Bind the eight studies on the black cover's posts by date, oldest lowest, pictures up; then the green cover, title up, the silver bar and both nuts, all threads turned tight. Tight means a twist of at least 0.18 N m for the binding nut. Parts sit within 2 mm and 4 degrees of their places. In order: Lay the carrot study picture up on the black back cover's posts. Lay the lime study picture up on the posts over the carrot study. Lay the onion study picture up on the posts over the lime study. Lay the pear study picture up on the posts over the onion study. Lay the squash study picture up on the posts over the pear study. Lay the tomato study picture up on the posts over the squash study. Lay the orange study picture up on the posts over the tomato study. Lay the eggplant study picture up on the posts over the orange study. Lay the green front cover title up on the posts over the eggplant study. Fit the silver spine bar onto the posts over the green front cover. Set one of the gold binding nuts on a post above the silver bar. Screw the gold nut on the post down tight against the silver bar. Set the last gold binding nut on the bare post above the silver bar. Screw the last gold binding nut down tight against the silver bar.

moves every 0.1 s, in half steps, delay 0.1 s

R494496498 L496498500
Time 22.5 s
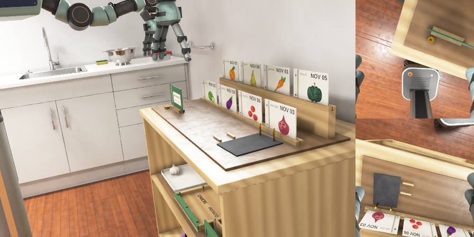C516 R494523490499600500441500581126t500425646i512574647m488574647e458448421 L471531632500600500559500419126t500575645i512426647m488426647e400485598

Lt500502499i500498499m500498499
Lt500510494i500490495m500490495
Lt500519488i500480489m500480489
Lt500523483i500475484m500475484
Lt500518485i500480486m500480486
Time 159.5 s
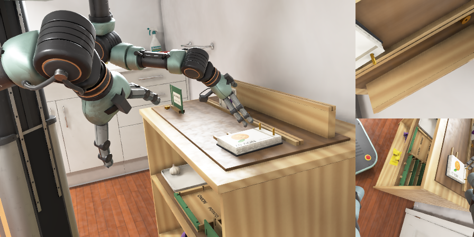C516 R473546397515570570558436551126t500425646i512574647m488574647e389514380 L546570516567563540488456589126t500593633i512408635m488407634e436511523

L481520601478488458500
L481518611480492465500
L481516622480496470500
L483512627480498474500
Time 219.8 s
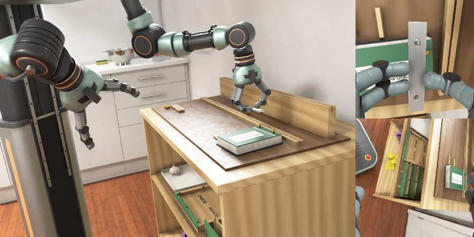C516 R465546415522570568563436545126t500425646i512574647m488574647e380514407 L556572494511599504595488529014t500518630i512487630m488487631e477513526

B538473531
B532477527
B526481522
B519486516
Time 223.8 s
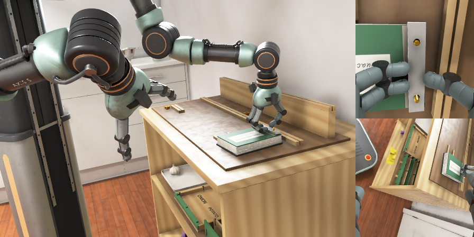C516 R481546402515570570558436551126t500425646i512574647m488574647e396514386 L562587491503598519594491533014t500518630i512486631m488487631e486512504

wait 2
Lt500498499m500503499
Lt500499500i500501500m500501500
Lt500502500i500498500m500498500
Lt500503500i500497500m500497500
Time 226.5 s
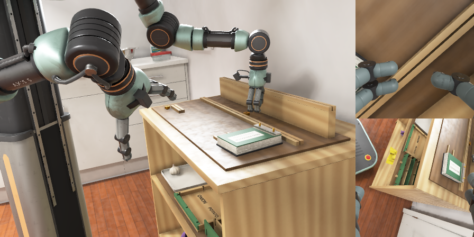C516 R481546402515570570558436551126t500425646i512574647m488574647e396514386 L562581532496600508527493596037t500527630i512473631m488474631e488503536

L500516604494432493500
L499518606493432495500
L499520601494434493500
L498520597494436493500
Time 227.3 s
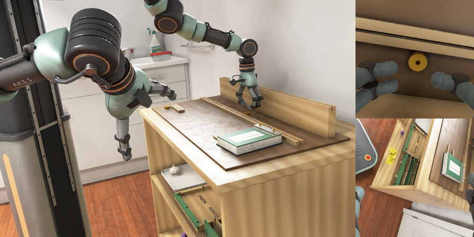C516 R481546403515570570558436551126t500425646i512574647m488574647e396514386 L562588564500600500456500590037t500527630i512473631m488474631e493493547

hold
L497496497500500500500
L496500498
L494516498
L493532497
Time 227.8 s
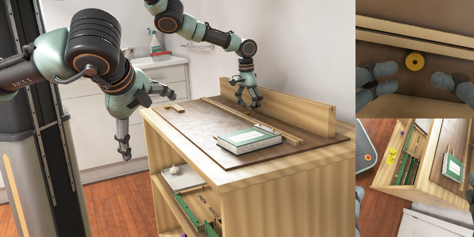C516 R481546402515570570558436551126t500425646i512574647m488574647e396514386 L562589564500600500456500590037t500527630i512473631m488474631e494494546

L494534498
L494528498
L496514498
hold
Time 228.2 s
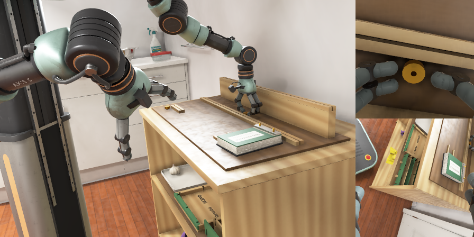C516 R481546402515570570558436551126t500425646i512574647m488574647e396514386 L561596563500600500456500590037t500527630i512473631m488474631e498495541

hold
Lt500494500i500505500m500504500
Lt500486500i500512500m500512500
Li500512500m500512500
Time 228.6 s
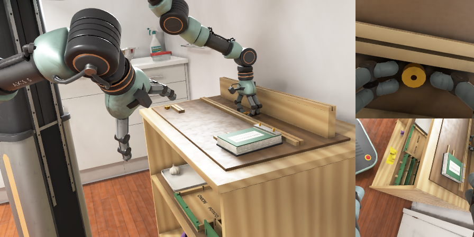C516 R481546403515570570558436551126t500425646i512574647m488574647e396514386 L561596563500600500456500590028t500522630i512477631m488477631e498495541

Li500512500m500512500
Lt500506499i500500499m500505500
Lt500505498i500502498m500500499
Lt500502497i500503497m500500499
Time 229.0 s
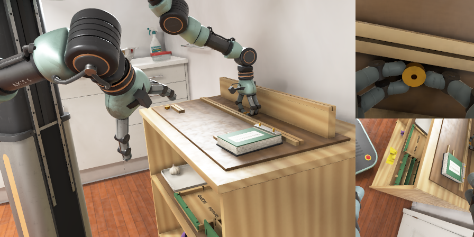C516 R481546402515570570558436551126t500425646i512574647m488574647e396514386 L561596563500600500456500590019t500521630i512482631m488487631e498495541

Lt500497497i500505497m500502498
Lt500494497i500507498m500505498
hold
Lt500495499
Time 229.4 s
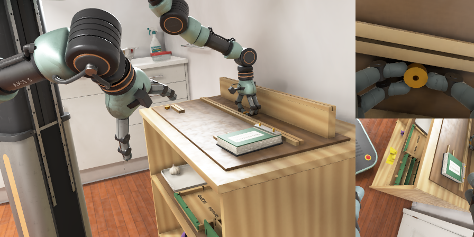C516 R481546402515570570558436551126t500425646i512574647m488574647e396514386 L561596563500600500456500590015t500519628i512484630m488489629e498495541

Lt500495499i500507498
Lm500502500
hold
Lt500496499i500506498m500501500
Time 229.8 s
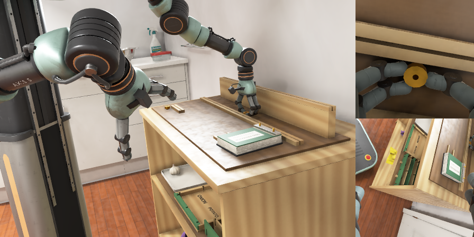C516 R481546402515570570558436551126t500425646i512574647m488574647e396514386 L561596563500600500456500590015t500519629i512484631m488490629e498495541

L498496499
hold
Li500506497
hold
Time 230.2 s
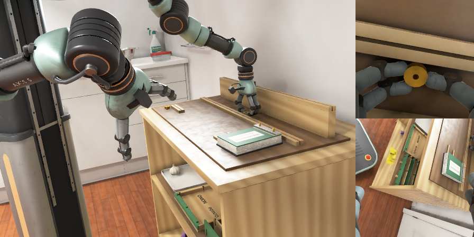C516 R481546402515570570558436551126t500425646i512574647m488574647e396514386 L561596563500600500456500590015t500519629i512484631m488490629e498495541

hold
L498474490500488500500
L499452482502472501500
L497452471502454501500
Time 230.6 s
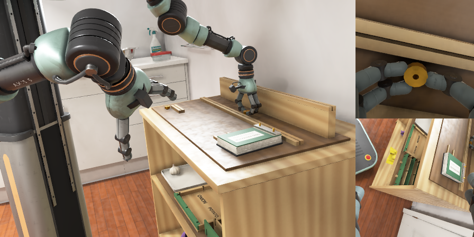C516 R481546402515570570558436551126t500425646i512574647m488574647e396514386 L561591561500600500448499585015t500519629i512484631m488490629e493495545

L499466461500438500500i500507497
L499476450499428502500t500495498m500502500
L500480448499428502500t500494497i500508496m500502499
L501482446499426502500
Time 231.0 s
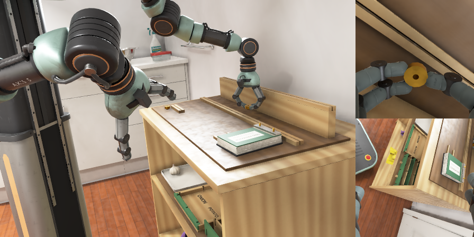C516 R481546402515570570558436551126t500425646i512574647m488574647e396514386 L562586552499600500414499551015t500519629i512484631m488490630e490496546

L501486446501426503500
L501486446501428503500
L499488445500428500500
L501488446500428500500
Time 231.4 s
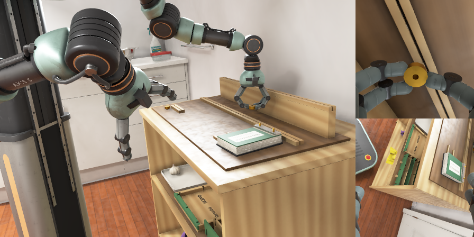C516 R481546402515570570558436551126t500425646i512574647m488574647e396514386 L562583541498600500400498501014t500519629i512484631m488490629e489498543

L500490444500426500500t500495498i500507496m500501500
L502488444502428501500i500508496
L500490444502428501500
L503490442502428501500m500502499
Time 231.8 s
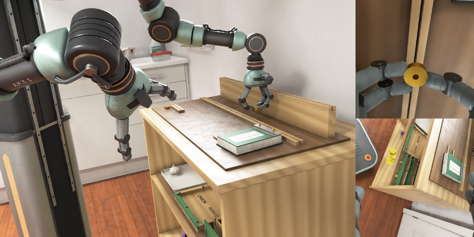C516 R481546402515570570558436551126t500425646i512574647m488574647e396514386 L563582528497600499417497445014t500519629i512485631m488490630e488501538

L500490444502428501500
L502488444500426500500
L501488446500428500500
L502490444502428501500
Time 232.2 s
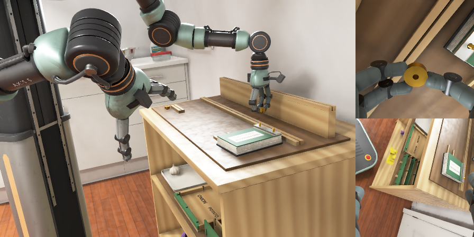C516 R481546402515570570558436551126t500425646i512574647m488574647e396514386 L564580517498600498450497413014t500519629i512485631m488490630e489504532

L500490444502428501500
L500490444503426499500
L499490445503428499500
L501490446500428500500
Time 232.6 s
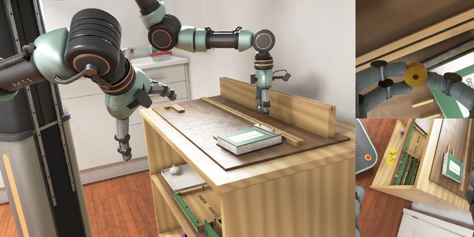C516 R481546402515570570558436551126t500425646i512574647m488574647e396514386 L564578504498600499507499400014t500519629i512485631m488490630e489507524

L501490446500428500500
L501490446503426499500m500501499
L501490446503428499500
L500490448501430498500
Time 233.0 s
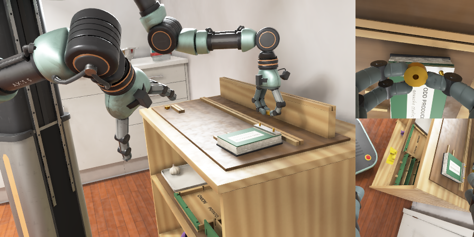C516 R481546402515570570558436551126t500425646i512574647m488574647e396514386 L565576493499600499557500418014t500519629i512485631m488490629e489509516

L500490448501432498500
L498494458500444500500
L497496471500458500500
L499496487500478500500
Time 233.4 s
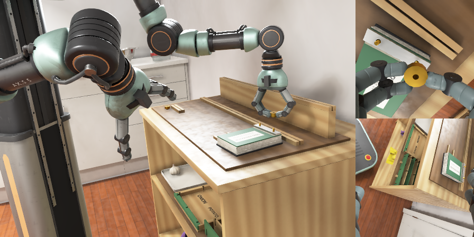C516 R481546402515570570558436551126t500425646i512574647m488574647e396514386 L565576485500600500582500443014t500519629i512485631m488490629e490510509

hold
hold
L497498501500500500500
hold
L496502498
